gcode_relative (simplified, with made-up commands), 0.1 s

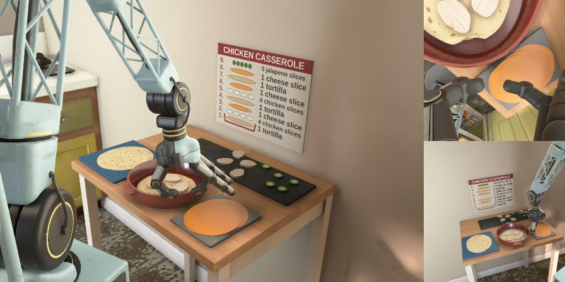R 516 -25 927, 8 -11 -99, 54 -83 14, 31, tips 0 -29 157, 30 121 161, 0 25 159, -30 123 159. Base. Camera -273 -534 1496, 80 44 -40, 49 -87 2

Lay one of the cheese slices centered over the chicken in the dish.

G91 G1 X-9.0 Y-7.6 Z-7.9 A0.3 B0.3 C1.4 S29.8
M100 (thumb) 0.0 1.3 0.3
M100 (middle) 0.0 -0.9 0.2
M100 (ring) 0.0 -1.5 1.4
